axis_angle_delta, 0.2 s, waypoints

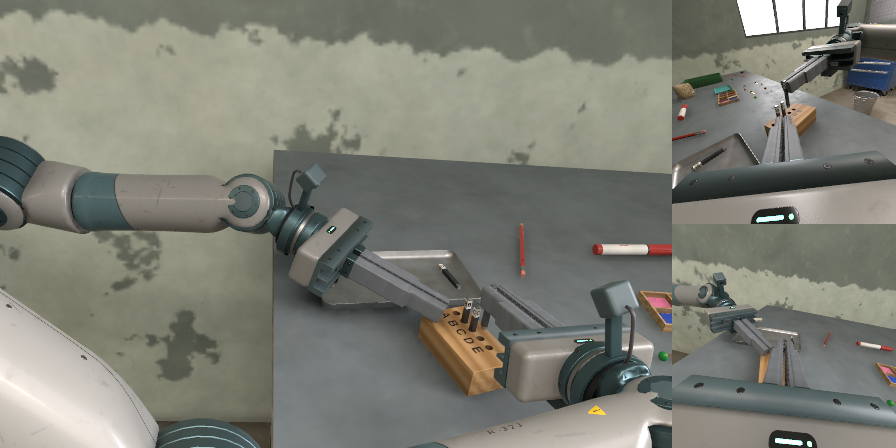R 703 -461 97, 45 87 -21, 89 -46 0, 5. L 694 -390 49, 41 -88 -24, -91 -42 0, 3. Camera 144 -770 493, 62 63 -47, 75 -66 10

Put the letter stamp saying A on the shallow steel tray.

right position: 0.1 0.2 3.6; rotation: -0.99 0.11 0.08 0.7; gripper: 0.0
left position: 0.0 0.1 -0.7; rotation: 0.87 0.50 0.03 1.1; gripper: 0.7
